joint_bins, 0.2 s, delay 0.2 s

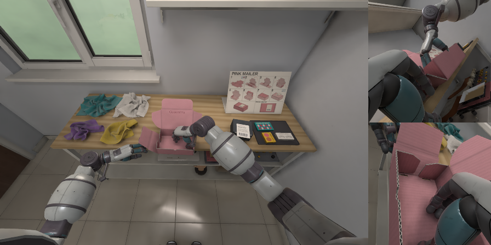R joints 35 23 -42 101 41 -66 -13, 591 23 783, -1 0 -100, 55 84 0, 57, tips 21 20 153, 30 97 155, 7 96 155. L joints 4 29 4 91 111 -63 -98, 525 265 765, 39 -56 -73, -28 68 -67, 35, tips 22 -29 154, 30 -85 155, 6 -84 154. Torso joints 540. Base. Head 1 50. Camera 139 1 1514, 64 1 -76, 2 -100 0

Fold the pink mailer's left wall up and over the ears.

128 128 128 128 128 128 128 128 128 128 128 128 127 128 128 128 128 142 130 119 127 129 116 137 9 128 126 127 128 129 128 128 129 128 128 128 128 128 128 128
